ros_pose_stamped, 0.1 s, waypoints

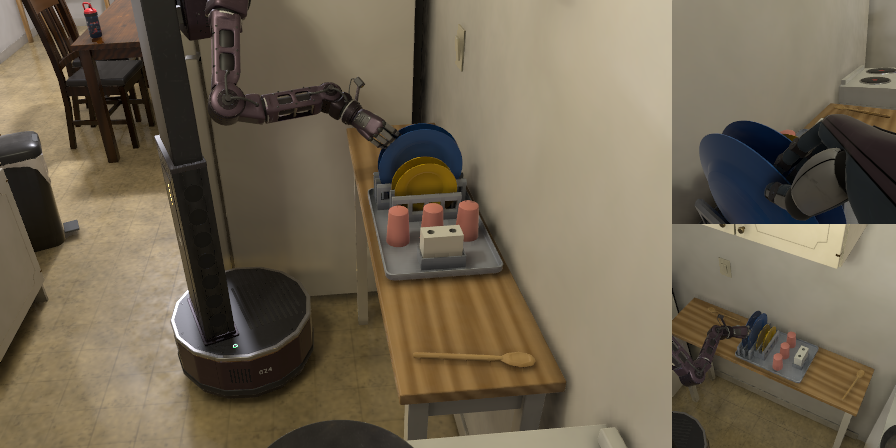R 373 -494 198, 76 -14 -64, -8 -99 13, 1, tips 13 31 103, 18 47 106, 2 42 104, -11 39 101, -23 40 91. Base. Camera -335 -1769 871, 32 78 -54, 91 -41 -4
pose: {position: {x: 0.3730, y: -0.4937, z: 0.1979}, orientation: {x: 0.905, y: -0.008, z: 0.420, w: 0.074}}
gripper: {position: 0.0009}
thumb: {thumb_x: 0.0133, thumb_y: 0.0311, thumb_z: 0.1034}
index: {index_x: 0.0178, index_y: 0.0467, index_z: 0.1055}
middle: {middle_x: 0.0017, middle_y: 0.0425, middle_z: 0.1044}
ring: {ring_x: -0.0106, ring_y: 0.0392, ring_z: 0.1011}
little: {little_x: -0.0234, little_y: 0.0402, little_z: 0.0913}
base: {forward: 0.0000, left: 0.0000, turn_left: 0.000}

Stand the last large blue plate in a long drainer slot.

pose: {position: {x: 0.3734, y: -0.4924, z: 0.1976}, orientation: {x: 0.902, y: -0.007, z: 0.425, w: 0.075}}
gripper: {position: 0.0071}
thumb: {thumb_x: 0.0131, thumb_y: 0.0285, thumb_z: 0.1033}
index: {index_x: 0.0176, index_y: 0.0500, index_z: 0.1054}
middle: {middle_x: 0.0009, middle_y: 0.0451, middle_z: 0.1042}
ring: {ring_x: -0.0105, ring_y: 0.0437, ring_z: 0.1008}
little: {little_x: -0.0244, little_y: 0.0449, little_z: 0.0913}
base: {forward: 0.0001, left: 0.0008, turn_left: 0.000}
